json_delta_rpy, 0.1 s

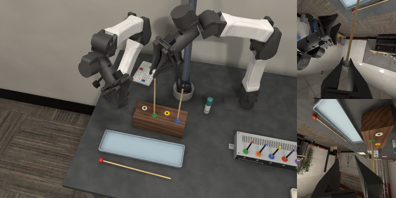R 218 -277 190, 58 53 -62, -79 56 -26, 46. L 201 -148 347, 57 -73 -38, 79 62 0, 18. Camera 802 -154 979, -61 -1 -79, -2 100 0

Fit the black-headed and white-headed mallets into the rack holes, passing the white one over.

{"left": {"position": {"x": -0.1, "y": 0.3, "z": -8.2}, "grip": 0.10}}
